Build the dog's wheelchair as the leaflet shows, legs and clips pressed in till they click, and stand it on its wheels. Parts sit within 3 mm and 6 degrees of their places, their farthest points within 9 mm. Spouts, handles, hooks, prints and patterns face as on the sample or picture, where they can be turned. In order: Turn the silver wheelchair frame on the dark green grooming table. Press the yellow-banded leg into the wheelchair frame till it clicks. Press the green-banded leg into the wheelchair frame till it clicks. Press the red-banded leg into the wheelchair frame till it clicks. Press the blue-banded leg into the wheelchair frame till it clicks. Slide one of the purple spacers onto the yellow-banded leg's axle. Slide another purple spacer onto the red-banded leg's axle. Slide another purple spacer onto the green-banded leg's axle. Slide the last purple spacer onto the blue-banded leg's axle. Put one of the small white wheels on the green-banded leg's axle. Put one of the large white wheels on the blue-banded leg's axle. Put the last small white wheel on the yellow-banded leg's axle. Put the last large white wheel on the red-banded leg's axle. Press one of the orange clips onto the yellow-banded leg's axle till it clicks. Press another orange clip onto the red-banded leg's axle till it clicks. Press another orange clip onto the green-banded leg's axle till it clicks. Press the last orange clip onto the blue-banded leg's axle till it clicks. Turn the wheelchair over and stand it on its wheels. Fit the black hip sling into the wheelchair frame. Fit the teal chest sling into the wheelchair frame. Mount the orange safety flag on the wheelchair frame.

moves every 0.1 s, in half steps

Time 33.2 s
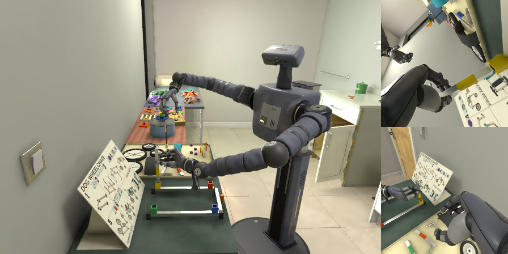C520 R474600576527587458416500446041t515519624i521574626m504575626r488575622l473577609e533577668 L463638505400500499501504400009t515466624i524442625m507441625r490457556l478458551e575600450

L501514498
L501514498
L500518500
L500522500
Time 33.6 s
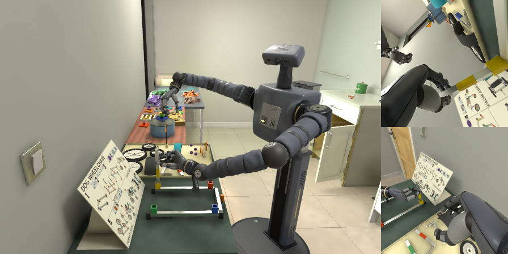C520 R474600576527587458416499446041t515519624i521574626m504575626r488575622l473577609e533577668 L463639505400499499501504400009t513466624i524442625m507441626r490457556l478458551e575602451

hold
L501518496499500497500
Lt506480493m498511495
hold
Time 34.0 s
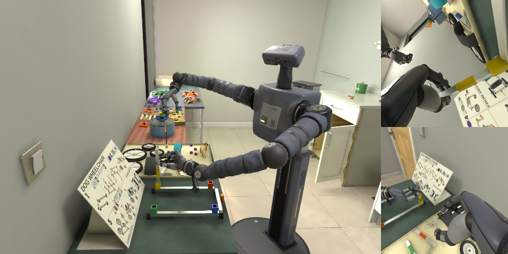C520 R474600576527587458416499446041t515519624i521574626m504575626r488575622l473577609e533577668 L464640505400499499501504400009t512466624i524442625m506441626r490457556l478458551e575602451

L501510496
L499500497
L499490497t508480493
L498482499
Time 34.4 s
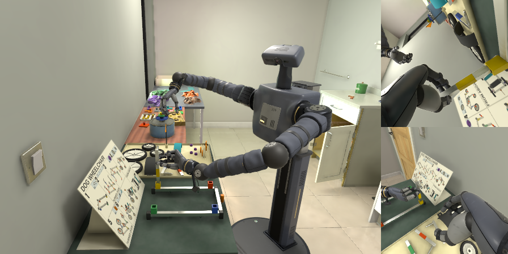C520 R474600576527587458416500446041t515519624i521574626m504575626r488575622l473577609e533577668 L463639505400500499501504400009t515466624i524442626m505442625r490457556l478458551e575601450

L500480500
hold
Lt503479493i498512495m500508496
hold
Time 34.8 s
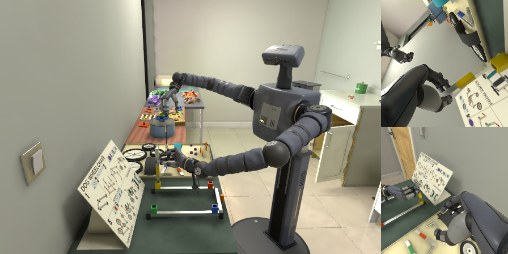C520 R474600576527587458416500446041t515519624i521574626m504575626r488575622l473577609e533577668 L464637505400500499501504400009t516466625i524442625m506442625r490457556l478458551e576600449

hold
L500500500497500501500
L500500500494500501500
L499502502493500500500
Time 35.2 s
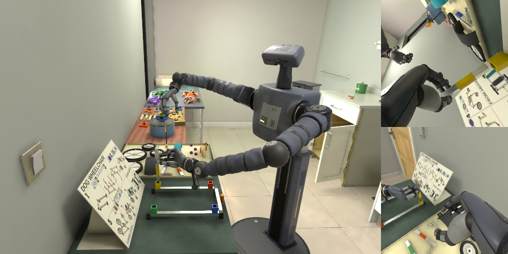C520 R474600576527587458416500446041t515519624i521574626m504575626r488575622l473577609e533577668 L463637505400500499501501400009t515467625i525442625m506442625r490457556l478458551e576600450

L499504502491500499500
L500504500488500499500
L502504501488500499500
L500508500
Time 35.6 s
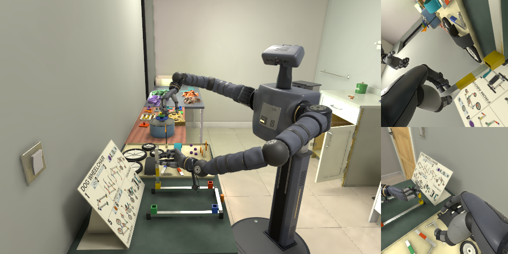C520 R474600576527587458416500446041t515519624i521574626m504575626r488575622l473577609e533577668 L463638505400500499501493400009t515467625i525442625m506442625r490457556l478458551e575599450

L500512500498500499500
L500518500
L500520500
L501520498
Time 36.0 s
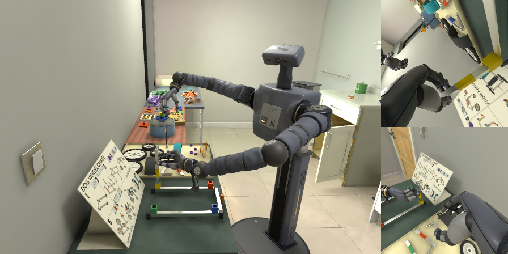C520 R474600576527587458416499446041t515519624i521574626m504575626r488575622l473577609e533577668 L463640506400499499501493400009t514467625i524442625m506442625r490457556l478458551e575600451

hold
hold
L501506496
L501496496
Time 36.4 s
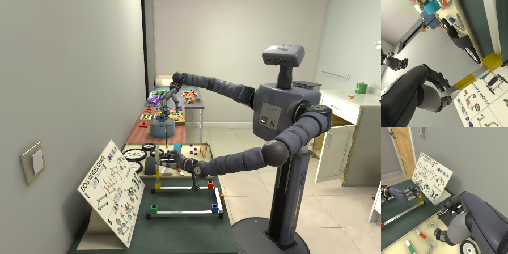C520 R474600576527587458416500446041t515519624i521574626m504575626r488575622l473577609e533577669 L463639505400500499501493400009t514467625i524442625m506442625r490457556l478458551e575600450

L499488497
L500482500
L502484501
hold
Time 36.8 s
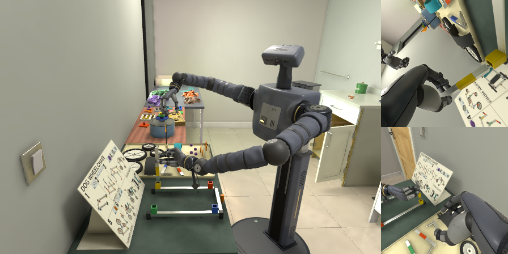C520 R474600576527587458416500446041t515519624i521574626m504575626r488575622l473577609e533577668 L463637505400501499501493400009t515467625i525442625m506442625r490457556l478458551e575598449

hold
hold
L498502499502498501500
L500504500503496502500
L500506500505496503500
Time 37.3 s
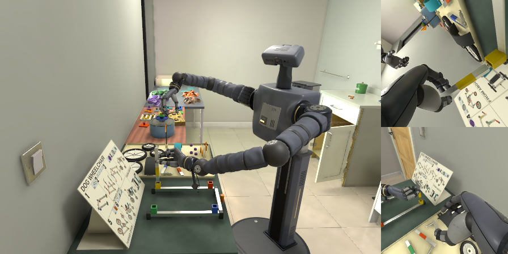C520 R474600576527587458416500446041t515519624i521574626m504575626r488575622l473577609e533577668 L463637505400500498502494400009t515467625i525442625m506442625r490457556l478458551e576600449

L500508500506496502500
L500510500506496502500
L502514501
L502518501
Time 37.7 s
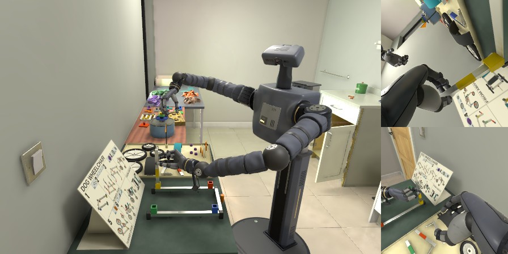C520 R474600576527587458416500446041t515519624i521574626m504575626r488575622l473577609e533577668 L463640505400499495505498400009t515467625i525442625m506442625r490457556l478458551e576604450

L500516500
L500510500
hold
hold
hold
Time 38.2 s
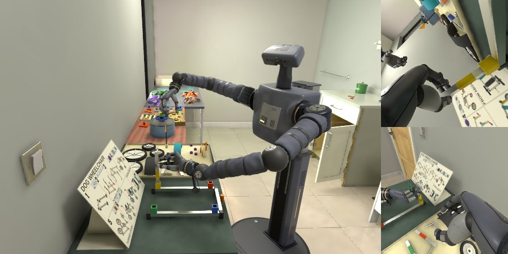C520 R474600576527587458416500446041t515519624i521574626m504575626r488575622l473577609e533577668 L463642505400499495505498400009t515467625i525442625m506442625r490457556l478458551e576605451

L503506499t505467485i496517493m500513494r500500501l501501501
L503512499t507455474i494524488m499520489
L500518500499500502500t507454473
L502518501i494526487m498521488r500500499
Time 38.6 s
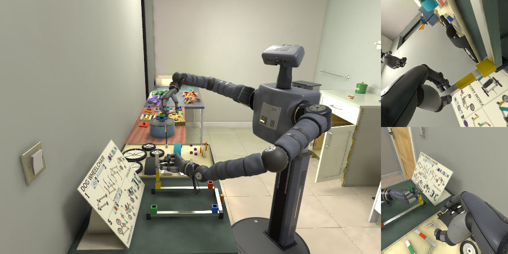C520 R474600576527587458416500446041t515519624i521574626m504575626r488575622l473577609e533577668 L463644505400498495505498400008t515465624i525442625m507442625r490457557l478459552e576606451

L502520501l500499499
L500524500
L500530500
L501540498
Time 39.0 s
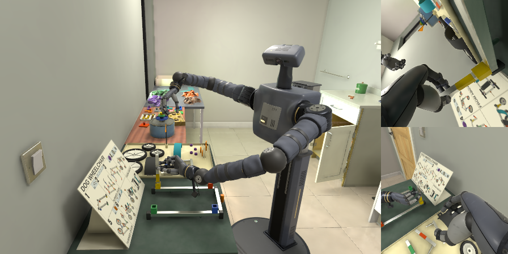C520 R475599576527587458416499446041t515519624i521574626m504575626r488575622l473577609e533577668 L463647506400496495505498400008t512465624i523443625m505442625r490457556l478458551e575608453

L502546497
L502552497t510454473i496524489m500522487
L501550498497500493500
hold
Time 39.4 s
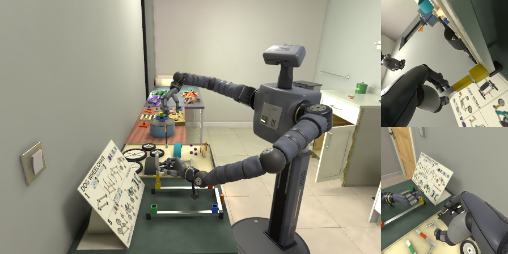C520 R475599576526587458416499446041t515519624i521574626m504575626r488575622l473577609e533577668 L463648506400494496504499400008t508466624i524443625m505443625r490457556l478458551e574610455

hold
L502528497
L502514497
L502502497
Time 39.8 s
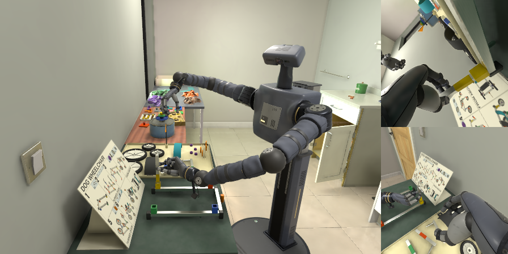C520 R475600576527587458416499446041t515519624i521574626m504575626r488575622l473577609e533577668 L463648505400496496505499400008t509466624i525443626m505443625r490457556l478458551e575609454

L501492498
L503490499
hold
hold
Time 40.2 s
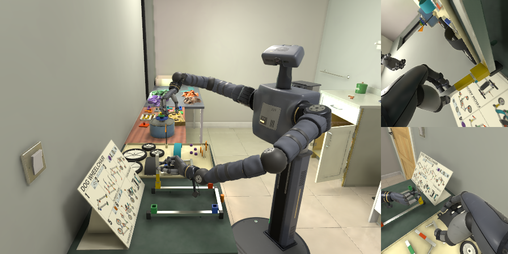C520 R474600576527587458416500446041t515519624i521574626m504575626r488575622l473577609e533577668 L464647505400498495505498400008t511466624i525443626m505443625r490457556l478458551e576607452

hold
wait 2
Ri500502500
Rt500493501i500510501m500505500r500494498l500499500
Rt500482501i501521501m501515501r501480487l502485496 Lt510454473
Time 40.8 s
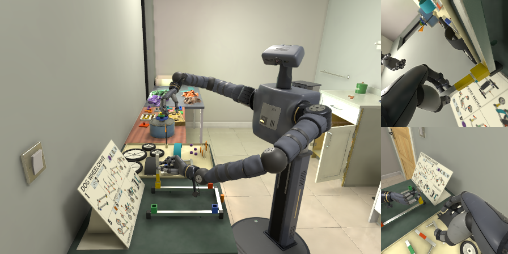C520 R474600576527587458416500446044t515518624i521577626m504576626r488574621l473577609e533577668 L464647505400498495505498400008t511466624i525443626m505443625r490457556l478458551e576607452

Rt500474500i502523500m502525501r502466463l506466481
Rt500476498i502520498m502525499r502472455l506466463
Ri501512497m501517498r502487464l503479460
Rr501498483l500496473
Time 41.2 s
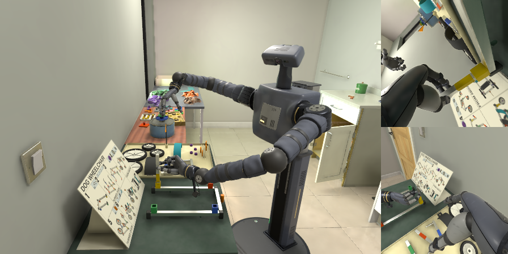C520 R474600576527587458416500446096t515490624i523604625m506604626r490539575l479538574e533577668 L464647505400498495505498400008t511466624i525443626m505443625r490457556l478458551e576607452

Rl500500487
Rr500501495l500501494
Rl501500497
Lt509454473
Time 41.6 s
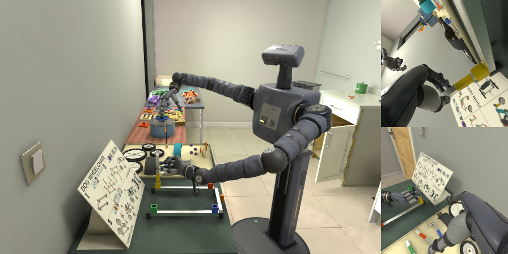C520 R474600576527587458416500446096t515488623i523606624m506606625r490540567l478539560e533577668 L464647505400498495505498400008t511466624i525443626m505443625r490457556l478458551e576607452

hold
hold
R513530499509508501500t500508501i500487501m500491500 L498502499498502499500
R523560499517514504500t500512501i500483501m500488500 L497506498499504497500t506464482i495518491m500517491
R532580500518518505500t500513501i500485501m500488500 Lt502487496i498506498m500506498
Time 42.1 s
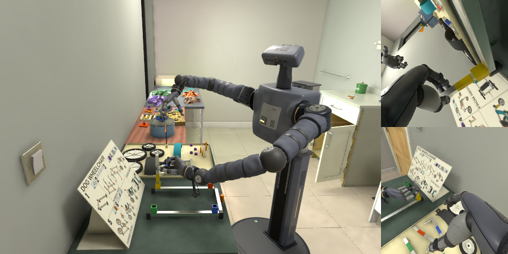C520 R476607576523590462413502450087t515495624i523594625m506599625r490540566l479539560e534579669 L463647505400499497503498400008t510466624i525443626m505443625r490457556l478458551e575606453

R536590500521520505500t500513500i500487500m500488500 L500500500t500501500i500499500m500499500
R540594498521520505500t500513500i500487500m500488500 Lt500502500i500498500m500498500
R538596497521520505500t500513500i500488500m500488500 L502500501500502500500t500502500i500497500m500497500
R534598499522522503500t500512500i500488500m500488500 L514500500t500503500i500496500m500496500
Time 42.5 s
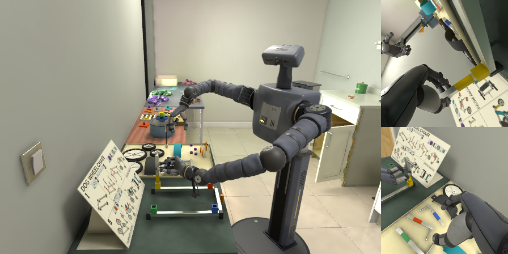C520 R484628576515595474407505465055t515511624i523578625m506584625r490540566l479539560e535581671 L463647505400499498502498400014t510469625i525440626m505440625r490457556l478458551e575606453

R532596500522522503500t500510500i500488500m500488500e476496481 L527500499500500500500t503509500i500491500m500490500r500502504l500502503
R533594501522520503500t500509500i500490500m500488500e466496475 L538498497503498499500t505508500i499492500m501493500r500501504
R536594500521518505500t500509500i500495500m501489500e459500465 L545494494508496498500t504504500i499495500r500502507l501502506
R543594500520518509500t500508500i500498500m501495500 L541488489518490495500t502500500l501500504
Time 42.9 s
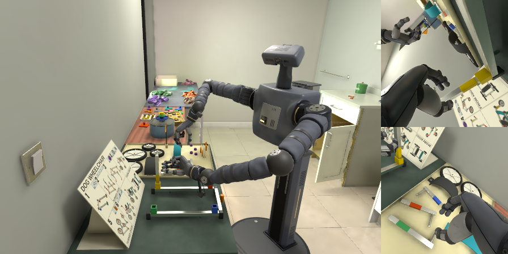C520 R492650577510599488402508481030t515523624i523566625m506569625r490540566l479539560e528581665 L471647505400500496504501400030t514477625i524431626m506432625r490459560l478460554e581608447

R548586501518516512500t500503500m500496500 L530480484526486491500t501498500r500500504l501500502
R543572500515512513500t500499500m500499500 L527476482530486489500r500500502l500500502
R536554500510510510500t500506498i500496499m500495499r500500499l500500499 L525476481531484490500r500500502
R520528499505506506500t500503500i500499500m500499500l500500499 L526476479530482489500l500500502
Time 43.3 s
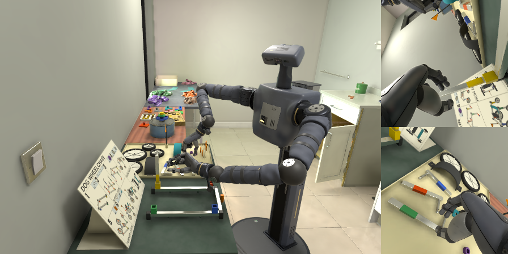C520 R501666578501600499400501491023t515527624i523565625m507565625r490540566l479539560e519586655 L478642500401509486516522404028t515475625i524431626m506432625r490459564l478460558e591614442

R506508499t500507499i500497500m500497499 L528476480530482489500r500500502
Rt501512497i499495499m499495498r500500497l500500498 L528474480530482489500l500500501e525494481
Rt500498500i500502500m500501500r500500501l500500501 L527476478528482488500e519480479
Rm500503501 L529478476527482485500e517474478
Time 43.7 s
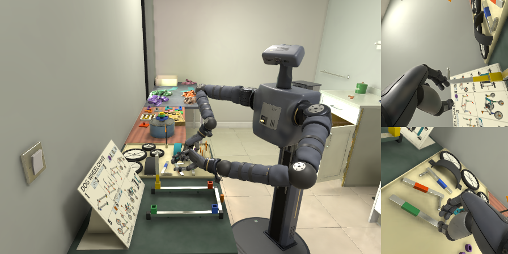C520 R502667577500600500400500492009t516536622i523561624m506561624r490540564l479539558e518587653 L484637495406523476531540414028t515475625i524431626m506432625r490459566l478460559e597614437

R500500500t499492502r500500502 L530480477527482485500l501501500e517474478
Re498496499 L530478474527480485500
L532478471526480484500
L534476472527480482500
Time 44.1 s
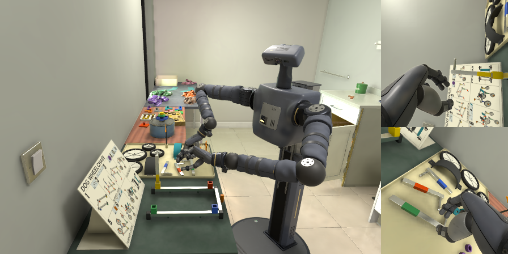C520 R502667577500600500400500492022t515528624i523565625m506565625r490540566l479539560e518586653 L491633489413539469549551429028t515475625i524431626m506432625r490460566l479461559e601607433

L535476470527480482500
L534474468526482484500
L534472468526482484500
L535470466527482482500e529458479
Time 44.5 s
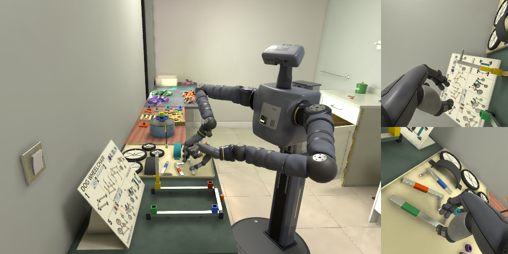C520 R502667577500600500400500492022t515528624i523565625m506565625r490540566l479539560e518586653 L499628482424557467565557449028t515475625i524431626m506432625r490460566l479461559e607601428

L535468463527482482500e531454480
L536466462527482482500
L537462460527484482500
L535462459528484483500
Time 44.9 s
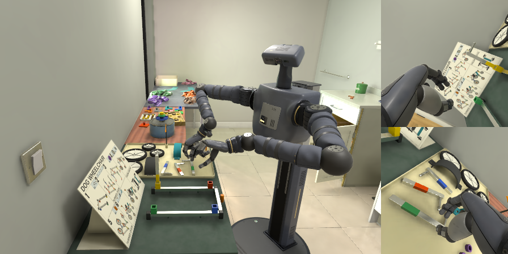C520 R502667578500600500400500492022t515528624i523565625m506565625r490540566l479539560e518586653 L508621474437573472578555470028t515475625i524431626m506432625r490460566l479461559e615591424

L535460456530484481500
L535460456530486481500
L535462456528486483500
L536464454530486481500
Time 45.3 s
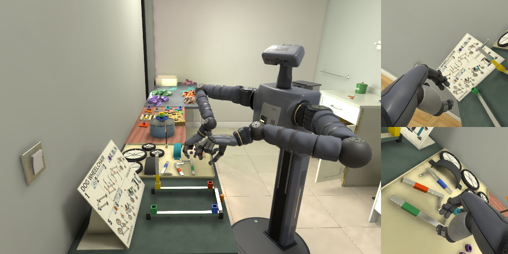C520 R502667577500600500400500492022t515528624i523565625m506565625r490540566l479539560e518586653 L516613465450585483587549492028t515475625i524431626m506432625r490460566l479461559e626583422

L537464453530486481500e550464498
L538466451530488481500
L540472452530488481500
L541474451531488483500
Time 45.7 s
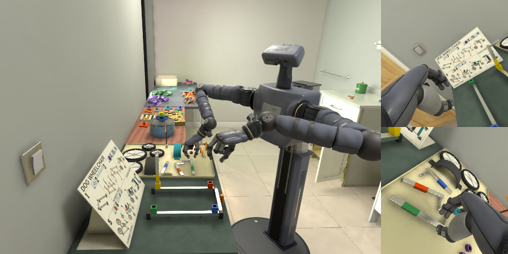C520 R502667578500600500400500492022t515528624i523565625m506565625r490540566l479539560e518586653 L525606454464593500593536510028t515475625i524431626m506432625r490460566l479461559e638578421

L542478449531488483500
L542482449531488483500
L545486448530490484500
L549488446532490485500
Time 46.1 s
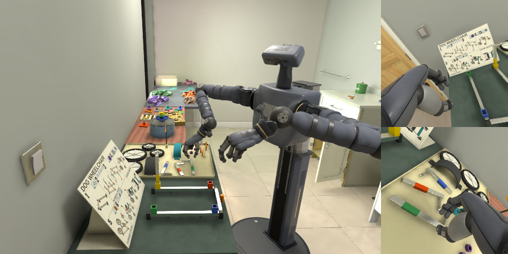C520 R502667577500600500400500492022t515528624i523565625m506565625r490540566l479539560e518586653 L535602444474595519595520526028t515475625i524431626m506432625r490460566l479461559e648578422

L552490446533490486500
L552496446532490488500
L550498447530490491500
L538500458522492493500
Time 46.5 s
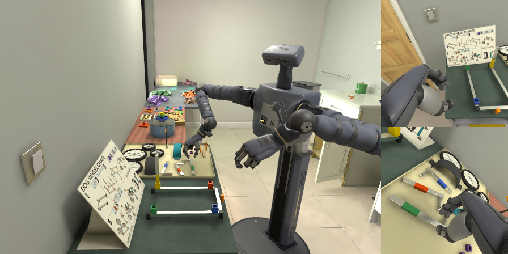C520 R502667577500600500400500492022t515528624i523565625m506565625r490540566l479539560e518586653 L547600432480589541593505536028t515475625i524431626m506432625r490460566l479461559e657580424

L524500475513494495500
L510500490507498497500
L502500497
hold
